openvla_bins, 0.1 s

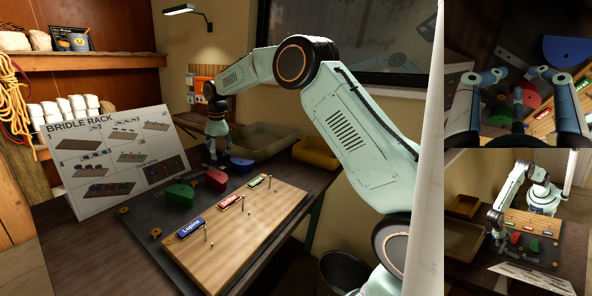R -21 28 819, 0 91 40, 72 28 -63, 40, tips 0 -28 146, 24 14 146, -24 14 146. Base. Camera 446, 0 -91 -41

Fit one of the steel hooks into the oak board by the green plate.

128 135 131 128 130 129 73 128 128 128 128 128 128 128 128 128 128 128 128
